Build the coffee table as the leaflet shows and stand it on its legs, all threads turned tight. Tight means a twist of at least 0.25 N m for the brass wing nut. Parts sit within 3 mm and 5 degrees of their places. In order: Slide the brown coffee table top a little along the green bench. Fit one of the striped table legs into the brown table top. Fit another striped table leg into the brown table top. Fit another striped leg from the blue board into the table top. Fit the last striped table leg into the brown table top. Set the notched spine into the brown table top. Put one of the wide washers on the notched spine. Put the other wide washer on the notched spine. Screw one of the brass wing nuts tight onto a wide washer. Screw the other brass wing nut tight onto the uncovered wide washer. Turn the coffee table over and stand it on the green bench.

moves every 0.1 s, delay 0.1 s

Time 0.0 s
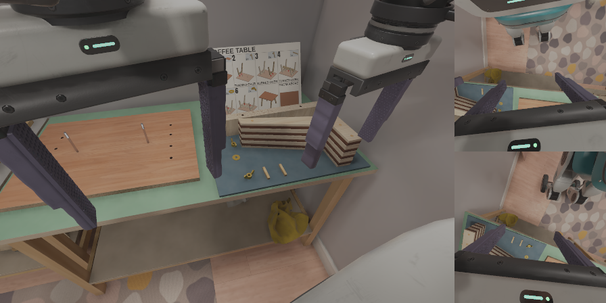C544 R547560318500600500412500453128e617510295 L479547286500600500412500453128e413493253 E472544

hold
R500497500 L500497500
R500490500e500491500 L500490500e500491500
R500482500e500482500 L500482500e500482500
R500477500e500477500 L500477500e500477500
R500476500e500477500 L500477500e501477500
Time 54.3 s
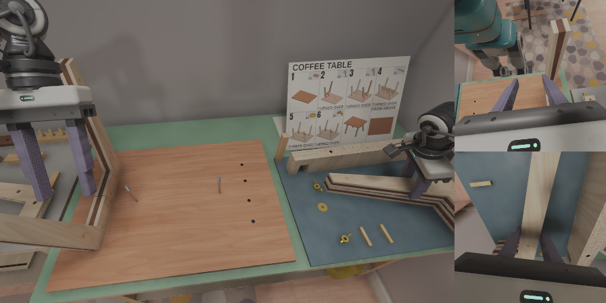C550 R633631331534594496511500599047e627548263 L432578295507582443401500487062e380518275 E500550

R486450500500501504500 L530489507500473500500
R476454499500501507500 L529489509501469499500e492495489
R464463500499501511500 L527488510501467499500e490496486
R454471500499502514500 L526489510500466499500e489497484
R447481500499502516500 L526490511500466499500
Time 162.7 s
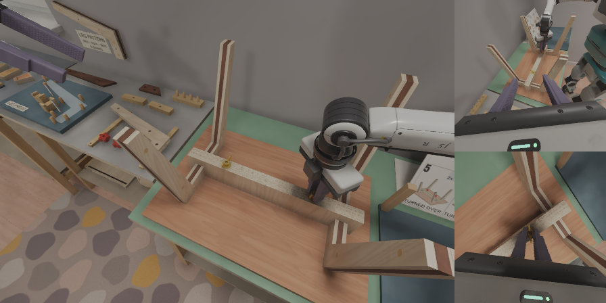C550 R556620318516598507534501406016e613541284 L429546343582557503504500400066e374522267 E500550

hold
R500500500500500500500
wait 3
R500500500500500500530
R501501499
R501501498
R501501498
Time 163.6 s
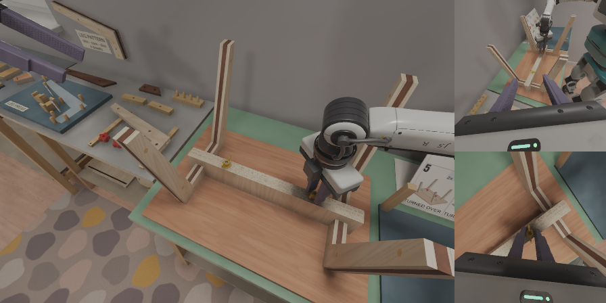C550 R556620318516598506534500406035e613541284 L429545343582557503504500400066e374522267 E500550

hold
hold
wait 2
R500500501499500500500
R498499502498500504500
R496496502497500508500
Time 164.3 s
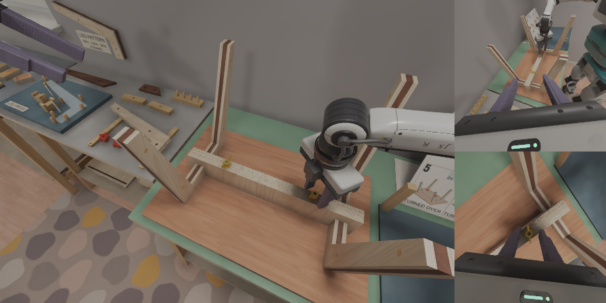C550 R556620318516599505534500406046e613541284 L429545343582557503504500400066e373522267 E500550

R496495502497500510500
R495495502497499511500
R487497501497494507500
R475499499498486503500
R473500504500482501500
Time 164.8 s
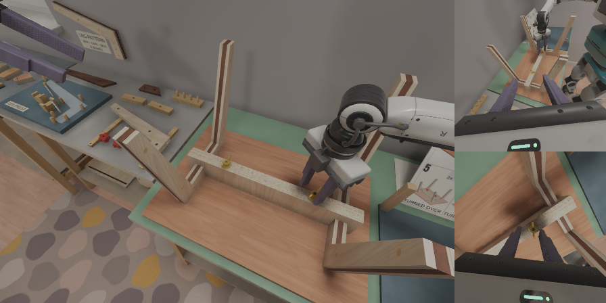C550 R551618319500600500540500408046e616541280 L429545343582557503504500400066e373522267 E500550

R481501511500481500500
R492500517500481500500
R503500521501481500500
R513500519501481500500
R519500513501480500500
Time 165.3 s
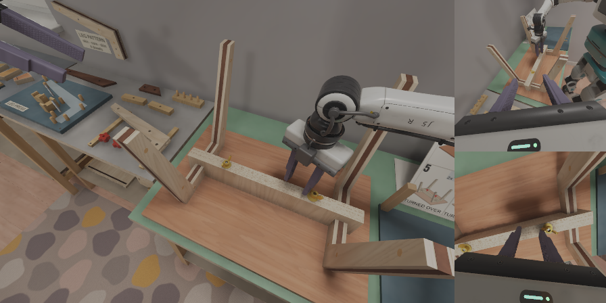C550 R546618326500600500570500428047e609542287 L429546343582557503504500400066e374522267 E500550

R521500502501480500500
R518501490500481500500
R511501479500481500500e515495486
R504501471500481499500
R493501466499481499500
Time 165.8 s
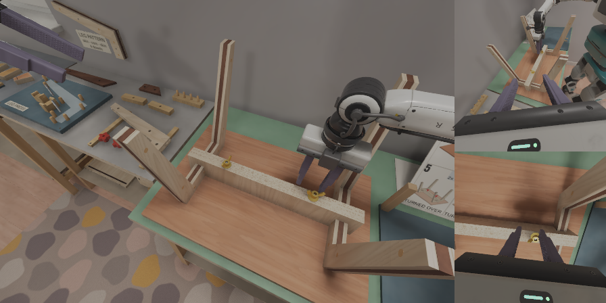C550 R554618322499600501591501458046e615540281 L429545343582557503504500400066e373522267 E500550

R485501468498481500500
R479500479499481500500
R478500491499481500500
R480501504499481500500
R485500516500481500500
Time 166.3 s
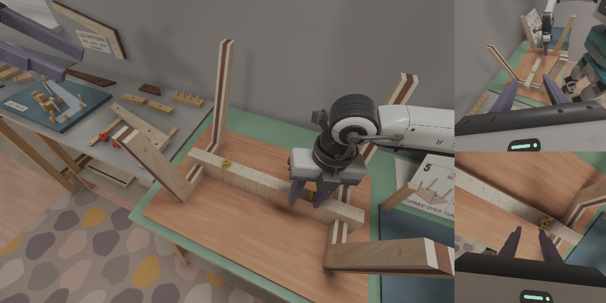C550 R545618312500600500600500493047e614540282 L429545343582557503504500400066e373522267 E500550

R494500522500481500500
R503500523500481501500
R512500517501481501500
R519500507501481500500
R523500495501480500500
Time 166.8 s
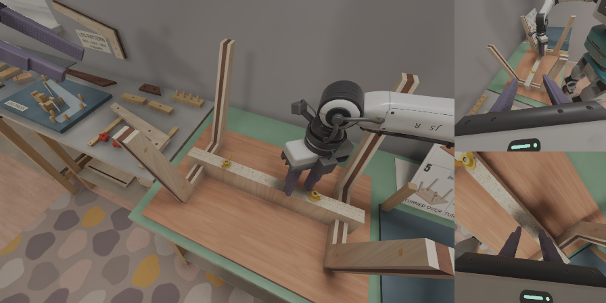C550 R546618321500600500596500529045e610540286 L429545343582557503504500400066e374522267 E500550

R525500485500480500500e519494481
R521501474499481499500
R514501467500481499500
R503501470500481499500
R493501477499482500500
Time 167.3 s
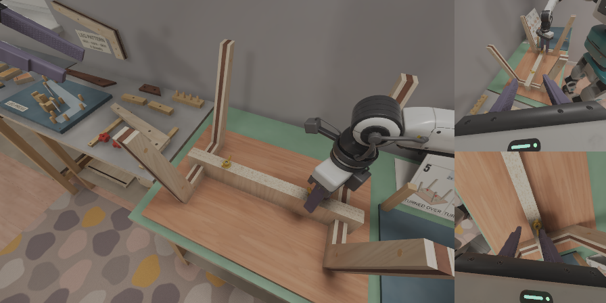C550 R555618311499600501579500562046e620539276 L429545343582557503504500400066e373522267 E500550

R491501486499488500500
R495500494499495500500
hold
hold
R490500502500492500500
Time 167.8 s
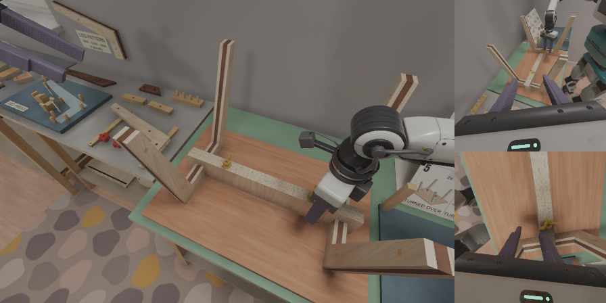C550 R552618306500600500569500573046e620539276 L429545343582557503504500400066e373522267 E500550

R481500506500484500500
R480500513500481500500
R485500517500480500500
R497500519501480500500
R509500518501481501500
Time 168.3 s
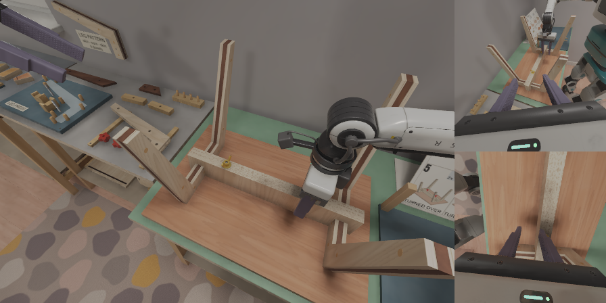C550 R545619311501600500544500590046e614539283 L429545343582557503504500400066e374522267 E500550

R521500513500481501500e510495490
R529500507500481500500e517493483
R533500498501481500500
R532501489501482499500
R523501482500482499500
